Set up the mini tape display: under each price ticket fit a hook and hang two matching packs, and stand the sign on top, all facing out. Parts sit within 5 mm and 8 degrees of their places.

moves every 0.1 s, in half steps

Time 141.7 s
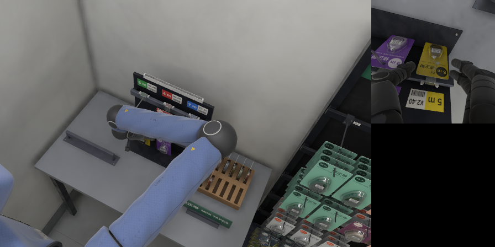C555 R477851472524584549406507534085t500446677i515552678m485553678e542725388

R482490466t500499500i500502500m500501500
R475486449502498499500
R474480435502496499500i500501500e506484491
R498470427500484500500e541478452
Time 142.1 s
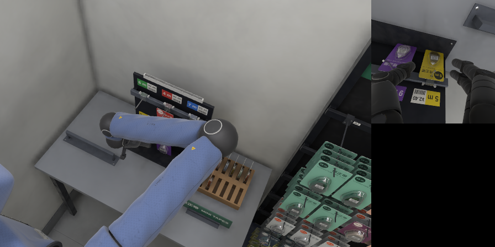C555 R473847460522583551405507531086t500445677i515554678m485554678e542722388

R523462428497472500500e582478406
R541462434497466500500e596480381
R547466445498466501500e592490372
R547472455498468501500e595504359
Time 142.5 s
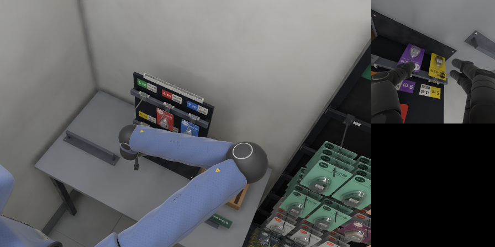C555 R482840446510584554401508507086t500445677i515554678m485554678e560717365

R550474460498470501500
R553478463500470500500
R558480464500470500500
R564482465500468503500e561532347
